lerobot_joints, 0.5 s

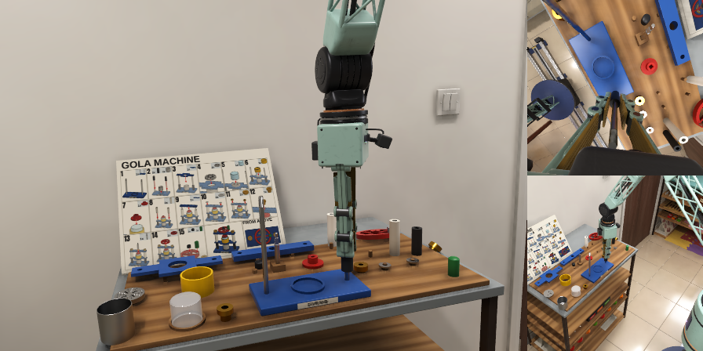R joints 14 43 106 0 32 -60, 763 -188 988, -1 0 -100, 71 -71 -1, 23. Torso joints 234. Base. Camera 144 268 1270, 90 -41 -18, -42 -90 -6
{"j1.pos": 14.4, "j2.pos": 43.1, "j3.pos": 105.6, "j4.pos": 0.2, "j5.pos": 31.8, "j6.pos": -59.6, "grip.pos": 13, "t1.pos": 233.6, "forward.pos": 0.0, "left.pos": 0.0, "turn_left.pos": 0.0}

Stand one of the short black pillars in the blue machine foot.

{"j1.pos": 14.4, "j2.pos": 44.6, "j3.pos": 106.1, "j4.pos": 0.2, "j5.pos": 29.4, "j6.pos": -59.6, "grip.pos": 7, "t1.pos": 233.7, "forward.pos": 0.0, "left.pos": 0.1, "turn_left.pos": 0.0}
